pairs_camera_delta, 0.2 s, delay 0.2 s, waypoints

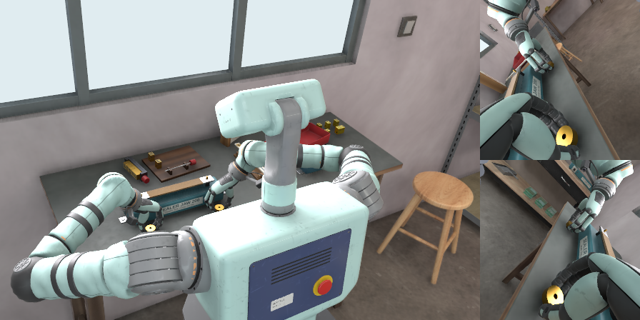R -62 143 1429, -9 83 56, -95 10 -29, 25, tips 15 20 105, 18 58 105, 3 57 105. L -250 191 1327, -9 83 56, -72 33 -61, 25, tips 13 -20 104, 18 -58 106, 3 -57 106. Base. Camera 1787, 9 -83 -56

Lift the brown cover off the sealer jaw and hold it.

R: position x=+2 y=-18 z=-12 rotation rx=+0.0 ry=+0.1 rz=+0.0 grip=+14 thumb thumb_x=-1 thumb_y=-7 thumb_z=+0 index index_x=+0 index_y=+7 index_z=+0 middle middle_x=+0 middle_y=+8 middle_z=+0 | L: position x=+3 y=-32 z=-20 rotation rx=+0.0 ry=-0.2 rz=-0.1 grip=+13 thumb thumb_x=+0 thumb_y=+6 thumb_z=+0 index index_x=+0 index_y=-7 index_z=+0 middle middle_x=+0 middle_y=-8 middle_z=+0 | base forward=+0 left=+0 turn_left=+0.0
